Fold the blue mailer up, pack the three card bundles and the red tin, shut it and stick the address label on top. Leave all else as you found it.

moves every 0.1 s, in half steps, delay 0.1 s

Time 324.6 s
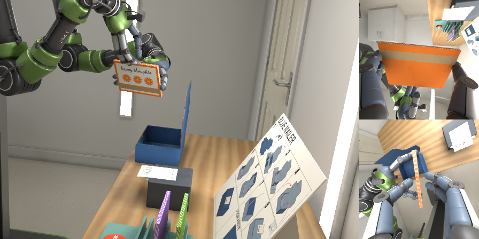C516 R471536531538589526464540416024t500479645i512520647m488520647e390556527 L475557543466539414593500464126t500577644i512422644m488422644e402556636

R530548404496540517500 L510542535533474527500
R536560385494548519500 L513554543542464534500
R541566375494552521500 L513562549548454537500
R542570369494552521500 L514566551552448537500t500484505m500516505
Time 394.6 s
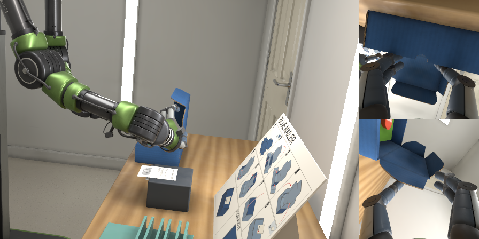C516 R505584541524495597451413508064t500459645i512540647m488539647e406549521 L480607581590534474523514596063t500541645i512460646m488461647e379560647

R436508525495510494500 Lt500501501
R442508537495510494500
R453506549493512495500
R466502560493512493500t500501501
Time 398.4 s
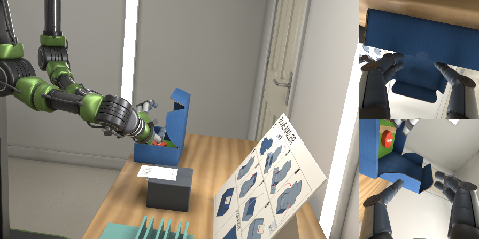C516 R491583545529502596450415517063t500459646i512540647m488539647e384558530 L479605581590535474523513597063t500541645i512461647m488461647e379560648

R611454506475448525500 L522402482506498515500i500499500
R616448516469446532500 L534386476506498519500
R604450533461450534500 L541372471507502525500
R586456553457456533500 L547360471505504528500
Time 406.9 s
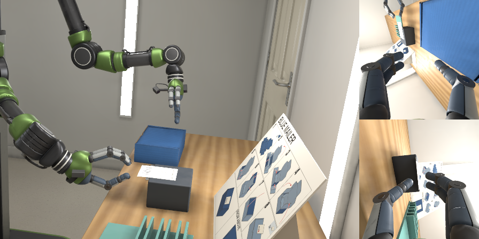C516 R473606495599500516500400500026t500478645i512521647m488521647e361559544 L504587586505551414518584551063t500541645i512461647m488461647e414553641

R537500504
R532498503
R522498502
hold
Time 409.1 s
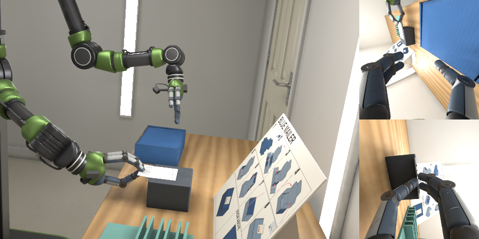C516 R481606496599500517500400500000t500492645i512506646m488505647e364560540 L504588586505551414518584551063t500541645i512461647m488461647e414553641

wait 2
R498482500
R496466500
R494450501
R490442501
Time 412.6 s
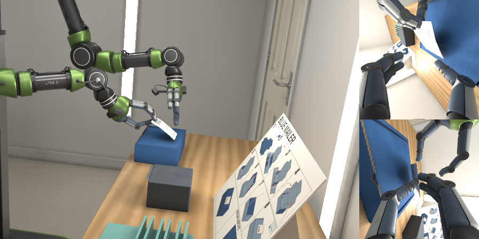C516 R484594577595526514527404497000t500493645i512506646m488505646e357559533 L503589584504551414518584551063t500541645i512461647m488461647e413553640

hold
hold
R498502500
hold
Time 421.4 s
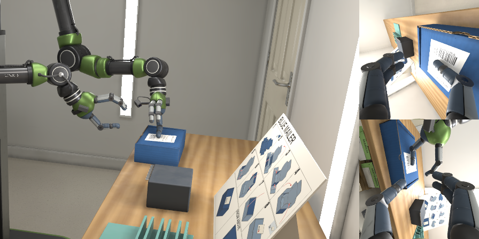C516 R457591569595526514527404497054t500464646i512535647m488535646e333551520 L489598572504552415519584552061t500538646i512461647m488461647e402556639

L468488503t500506500
L468510505t500499500
L480526504t500496500
L492526501t500495500
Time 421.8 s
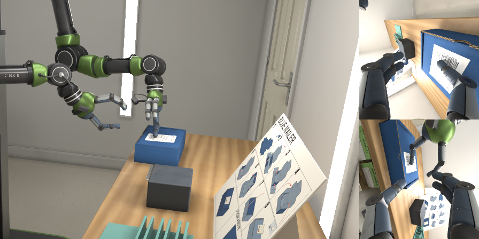C516 R457591568595526514527404496054t500464646i512535647m488535646e333552519 L486597572504552415518584552068t500546646i512461647m488461647e399557640

L496516500t500498500
L498494498
L494478499t500505501
L482476500t500506501
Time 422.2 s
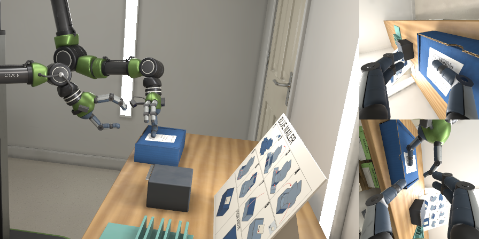C516 R457591569595526514527404497054t500464646i512535647m488535646e333551520 L485599573504552415518584552058t500536645i512461647m488461647e398557640

L468486503t500503500
L470510505t500501500
L480526504
L492526501t500499500
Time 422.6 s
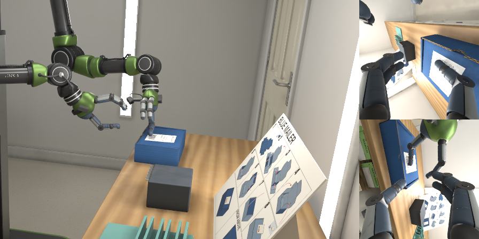C516 R457591569595526514527404496054t500464646i512535647m488535646e333551519 L481597573504552415518584552064t500542646i512461647m488461647e395558641

L498514500
L498496500t500504500
L498478498t500506500
L498466498t500507500
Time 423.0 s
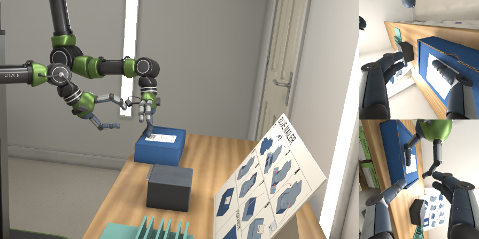C516 R457591569595526514527404497054t500464646i512535647m488535646e333551520 L481599573504552415518584552058t500536645i512461647m488461647e395558642

L498462500
L498472500t500501500
Lt500499500
hold
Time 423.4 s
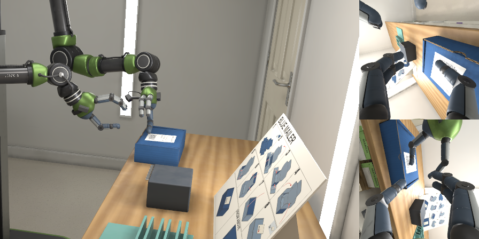C516 R457591569595526514527404496054t500464646i512535647m488535646e333552520 L481594573504552415518584552065t500542645i512461647m488461647e395558642

hold
Lt500499500
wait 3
R494498501 L498498502
R494496501
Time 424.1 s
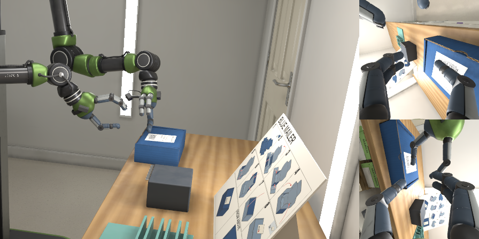C516 R457591569595526514527404496054t500464646i512535647m488535646e333551519 L481594573504552414518584551063t500541645i512461647m488461647e395558642

R494496501
hold
hold
hold
L497486506t500508500i500491500m500491500
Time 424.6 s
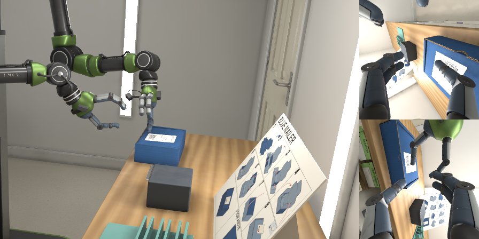C516 R457590569595526514527404496054t500464646i512535647m488535646e333551519 L481593573504552414518584551063t500541645i512461647m488461647e395558642

L496470517t500515500i500485500m500484500
L494454541i500486500
L495444565
L494436589
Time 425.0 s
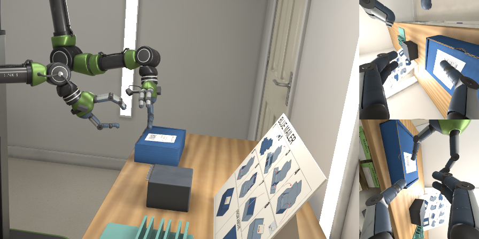C516 R457590569595526514527404496054t500464646i512535647m488535646e333551519 L480589577504552414518584551090t500554645i512447647m488447647e394558642

L491432600
L492440591
L494452571
L495472543
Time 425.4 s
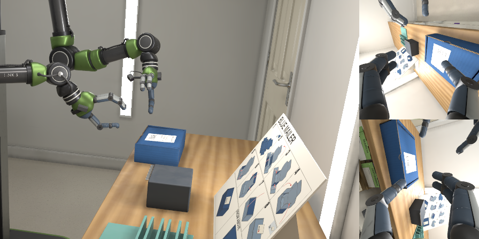C516 R457590569595526514527404497054t500464646i512535647m488535646e333551519 L479578592504552414518584551093t500556645i512446647m488445647e392559645

hold
hold
hold
hold
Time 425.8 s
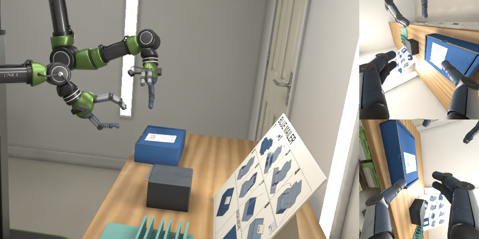C516 R457590569595526514527404496054t500464646i512535647m488535646e333551519 L479576596504552414518584551093t500556645i512446647m488445647e392559646

hold
hold
hold
hold
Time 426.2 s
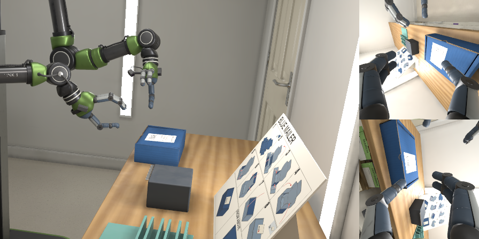C516 R457590569595526514527404496054t500464646i512535647m488535646e333551519 L479576596504552414518584551093t500556645i512446647m488445647e392559646

hold
L498498500
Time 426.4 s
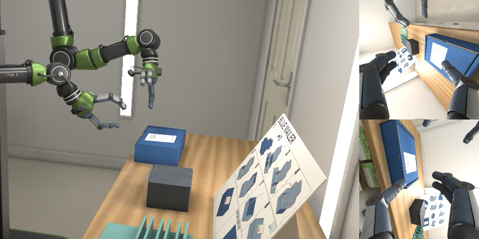C516 R457590569595526514527404496054t500464646i512535647m488535646e333551519 L479576596504552414518584551093t500556645i512446647m488445647e392559646

done
